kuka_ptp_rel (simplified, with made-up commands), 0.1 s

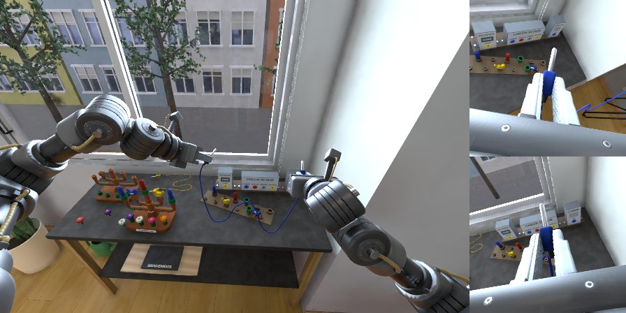R joints 51 18 -57 126 13 -98 -138, 592 -75 484, 89 12 -43, 14 -99 0, 15. L joints 78 52 -55 122 -71 -20 -49, 589 223 501, 65 -43 -62, -41 -89 19, 14. Torso joints 890. Base. Camera 138 21 844, 80 19 -57, 24 -97 0

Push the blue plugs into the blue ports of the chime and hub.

R: PTP_REL {A1 -0.02, A2 -0.09, A3 0.03, A4 -0.20, A5 0.03, A6 0.10, A7 -0.10}
R: GRIP(0.1)
L: PTP_REL {A1 -0.10, A2 0.02, A3 0.01, A4 -0.21, A5 0.13, A6 0.05, A7 -0.25}
L: GRIP(0.1)
SET_base({forward 18.5, left 0.4, turn_left 3.29})
